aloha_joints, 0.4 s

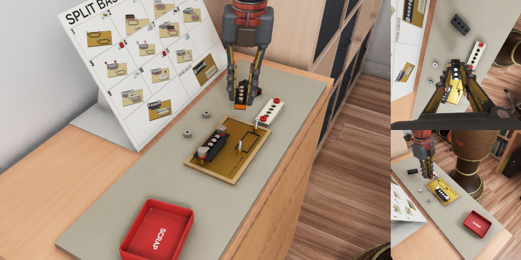R joints -9 27 33 83 -1 37 -92, 628 96 869, 0 -1 -100, -98 -21 0, 23. Torso joints 245. Camera 481 785 1335, 26 -73 -63, -94 -34 0
[-0.160, 0.465, 0.578, 1.443, -0.009, 0.649, -1.610, 0.18, 0.245]

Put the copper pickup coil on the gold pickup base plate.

[-0.283, 0.435, 0.599, 1.485, 0.007, 0.623, -1.112, 0.10, 0.245]
